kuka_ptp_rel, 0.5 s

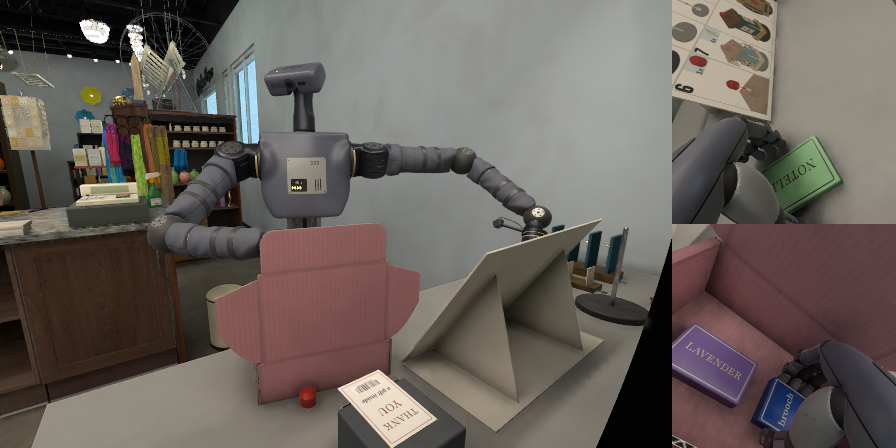R joints 55 26 -72 94 29 -71 57, 588 -59 881, 0 0 -100, 99 15 0, 47, tips 15 14 124, 21 76 125, 4 76 125, -12 76 121, -27 72 110. L joints 68 93 -103 75 147 -51 -94, 372 589 876, 0 0 -100, -72 70 0, 82, tips 15 2 125, 21 -95 125, 4 -95 126, -13 -96 121, -28 -96 107. Torso joints 738. Base. Camera 1146 -72 1262, -96 15 -21, 16 99 0

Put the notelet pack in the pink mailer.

R: PTP_REL {A1 0.00, A2 -0.07, A3 -0.02, A4 -0.14, A5 -0.01, A6 0.05, A7 -0.03}
R: GRIP(46.7)
R: SET_thumb({thumb_x 0.4, thumb_y -13.3, thumb_z 1.6})
R: SET_index({index_x 0.1, index_y 6.3, index_z 0.7})
R: SET_middle({middle_x -0.7, middle_y 4.7, middle_z 0.7})
R: SET_ring({ring_x -0.2, ring_y 2.8, ring_z 0.5})
R: SET_little({little_x -0.1, little_y 1.2, little_z 0.0})
L: PTP_REL {A1 -0.09, A2 -0.18, A3 -0.13, A4 -0.19, A5 0.24, A6 0.07, A7 -0.21}
L: GRIP(73.3)
L: SET_thumb({thumb_x -0.2, thumb_y -3.3, thumb_z 0.0})
L: SET_index({index_x 0.0, index_y 5.1, index_z 0.0})
L: SET_middle({middle_x -0.1, middle_y 5.6, middle_z -0.1})
L: SET_ring({ring_x 0.0, ring_y 5.2, ring_z 0.0})
L: SET_little({little_x -0.1, little_y 4.2, little_z 2.0})
